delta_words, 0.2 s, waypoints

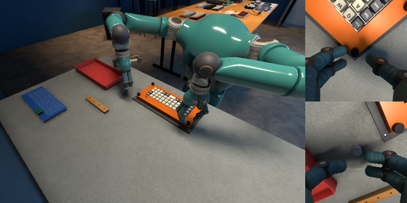R -126 438 585, -1 100 1, 39 1 -92, 25, tips 0 -22 130, 12 20 131, -12 20 131. L 153 441 364, 0 100 0, 100 0 9, 29, tips 0 23 145, 12 -23 146, -12 -22 147. Base. Camera 501, 1 69 72, 100 -1 0

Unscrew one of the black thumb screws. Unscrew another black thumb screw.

R up 3 tipaway 0 open 1t500500500i500500500m500500500 L right 0 open 1t500500500i500500500m500500500 B500500500
